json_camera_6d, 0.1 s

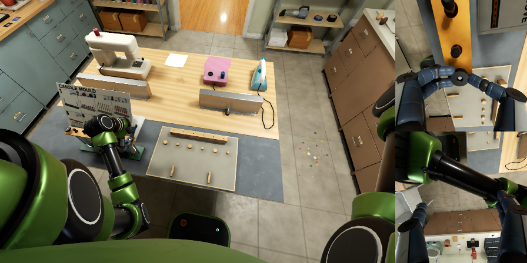R 373 37 190, 0 52 85, 18 -84 51, 126, tips 0 -75 146, 12 74 147, -12 74 147. L -333 44 841, -1 53 85, 38 -78 49, 19, tips 0 18 128, 12 -18 130, -12 -18 130. Base. Head 10 59. Camera 1769, 0 -52 -86
{"right": {"position": [0.373, 0.037, 0.190], "rotation": [-0.983, -0.155, 0.095, 0.182, -0.840, 0.511], "gripper": 0.126, "thumb": [0.000, -0.075, 0.146], "index": [0.012, 0.074, 0.147], "middle": [-0.012, 0.074, 0.147]}, "left": {"position": [-0.333, 0.044, 0.841], "rotation": [-0.925, -0.329, 0.191, 0.380, -0.783, 0.492], "gripper": 0.019, "thumb": [0.000, 0.018, 0.128], "index": [0.012, -0.018, 0.130], "middle": [-0.012, -0.018, 0.130]}, "base": [0.000, 0.000, 0.000], "head": [0.182, 1.026]}

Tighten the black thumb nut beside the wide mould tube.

{"right": {"position": [0.373, 0.037, 0.190], "rotation": [-0.983, -0.154, 0.096, 0.182, -0.840, 0.511], "gripper": 0.126, "thumb": [0.000, -0.075, 0.146], "index": [0.012, 0.074, 0.147], "middle": [-0.012, 0.074, 0.147]}, "left": {"position": [-0.333, 0.043, 0.839], "rotation": [-0.831, -0.476, 0.289, 0.557, -0.704, 0.441], "gripper": 0.004, "thumb": [0.000, 0.001, 0.116], "index": [0.012, -0.004, 0.123], "middle": [-0.012, -0.002, 0.122]}, "base": [0.000, 0.000, 0.000], "head": [0.181, 1.026]}
